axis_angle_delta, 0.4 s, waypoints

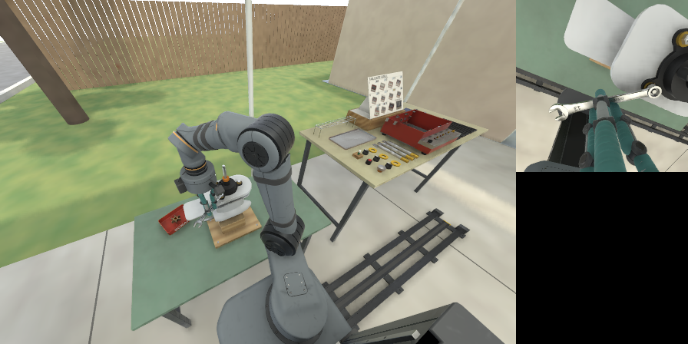R 446 116 326, 0 -1 -100, 93 -36 0, 21. Base. Camera 14 130 865, 66 -34 -67, -45 -89 0

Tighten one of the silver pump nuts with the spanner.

position: 3.6 1.7 0.0; rotation: 0.03 -0.02 -1.00 25.0; gripper: 0.0
base: 0.0 0.0 0.0
